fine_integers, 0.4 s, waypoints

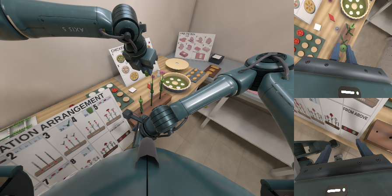R 272 59 120, 7 50 -87, 99 -13 1, 79. L 495 0 304, 43 -25 -87, -49 -87 0, 20. Base. Head 0 46. Camera 110 -1 534, 70 0 -72, 0 -100 0
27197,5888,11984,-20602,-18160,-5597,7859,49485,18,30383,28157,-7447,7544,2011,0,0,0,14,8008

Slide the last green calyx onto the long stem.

27254,5892,11939,-20619,-18083,-5614,7859,49102,-1261,30480,28106,-7452,7561,1218,-57,12,3,15,8006
